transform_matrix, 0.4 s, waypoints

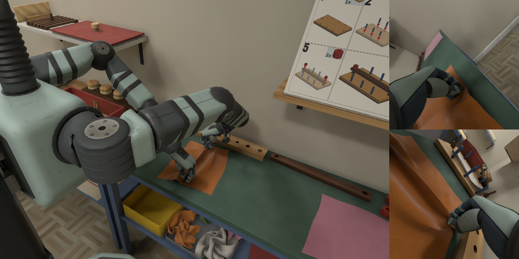R 573 -150 13, 1 1 -100, -11 99 1, 0, tips 13 37 102, 14 47 106, 4 45 104, -11 40 102. L 375 -174 17, -1 -1 -100, -12 99 -1, 0, tips 12 -40 105, 18 -50 105, 3 -45 106, -11 -38 102. Base. Camera -155 -554 694, 68 44 -58, 55 -83 2
right matrix: -0.994 -0.107 0.012 0.573 -0.107 0.994 0.009 -0.150 -0.013 0.008 -1.000 0.013; gripper: 0.000; thumb: 0.013 0.037 0.102; index: 0.014 0.047 0.106; middle: 0.004 0.045 0.104; ring: -0.011 0.040 0.102
left matrix: -0.992 -0.123 -0.010 0.375 -0.123 0.992 -0.009 -0.174 0.011 -0.008 -1.000 0.017; gripper: 0.000; thumb: 0.012 -0.040 0.105; index: 0.018 -0.050 0.105; middle: 0.003 -0.045 0.106; ring: -0.011 -0.038 0.102
base: 0.000 0.000 0.000

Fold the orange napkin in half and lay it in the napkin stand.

right matrix: -0.995 -0.099 0.010 0.573 -0.099 0.995 0.007 -0.151 -0.010 0.006 -1.000 0.012; thumb: 0.016 0.054 0.094; index: 0.017 0.030 0.098; middle: 0.004 0.039 0.101
left matrix: -0.992 -0.123 -0.010 0.375 -0.123 0.992 0.002 -0.175 0.010 0.004 -1.000 0.026; thumb: 0.016 -0.061 0.095; index: 0.017 -0.038 0.101; middle: 0.004 -0.036 0.102; ring: -0.011 -0.040 0.102
base: 0.000 0.000 -0.001
